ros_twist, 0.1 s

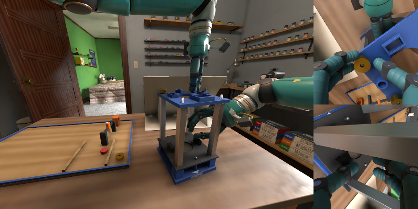R 527 13 97, -23 78 -58, -17 56 81, 21, tips 0 -19 145, 12 19 146, -12 19 146. L 571 30 236, 0 0 -100, -100 6 0, 25, tips 0 21 144, 12 -17 145, -12 -26 147. Base. Head 19 17. Camera 195 31 285, 90 32 -30, 33 -94 0

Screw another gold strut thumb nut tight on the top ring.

right_twist: {linear: {x: 0.000, y: 0.000, z: 0.000}, angular: {x: 0.00, y: 0.00, z: 0.00}}
right_gripper: {position: 0.030}
right_thumb: {thumb_x: 0.000, thumb_y: 0.000, thumb_z: 0.000}
right_index: {index_x: 0.000, index_y: 0.000, index_z: 0.000}
right_middle: {middle_x: 0.000, middle_y: 0.000, middle_z: 0.000}
left_twist: {linear: {x: 0.000, y: 0.000, z: 0.000}, angular: {x: 0.00, y: 0.00, z: 0.00}}
left_gripper: {position: 0.037}
left_thumb: {thumb_x: 0.000, thumb_y: 0.011, thumb_z: 0.003}
left_index: {index_x: 0.000, index_y: -0.009, index_z: 0.004}
left_middle: {middle_x: 0.000, middle_y: 0.021, middle_z: 0.006}
cmd_vel: {linear: {x: 0.000, y: 0.000}, angular: {z: 0.00}}
head: {pan: 0.00, tilt: 0.00}
